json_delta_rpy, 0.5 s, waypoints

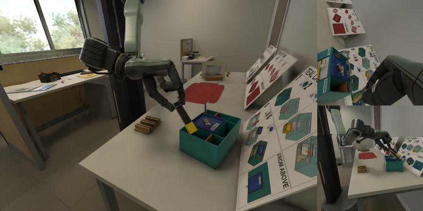R 602 -324 989, 61 3 -79, 49 77 41, 6, tips 21 39 148, 21 73 150, 8 54 76, -14 52 67. Base. Camera 832 -624 1154, -64 64 -41, 73 68 -7

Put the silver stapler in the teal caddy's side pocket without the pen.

{"arm": {"position": {"x": 30.4, "y": 48.4, "z": -0.8}, "rotation": {"roll": -25.1, "pitch": -4.1, "yaw": 24.0}, "grip": 0.00, "thumb": {"thumb_x": 1.5, "thumb_y": 13.6, "thumb_z": -4.0}, "index": {"index_x": 2.1, "index_y": -13.2, "index_z": -4.2}, "middle": {"middle_x": 0.0, "middle_y": 0.0, "middle_z": -0.1}, "ring": {"ring_x": 0.0, "ring_y": -0.8, "ring_z": 0.6}}}
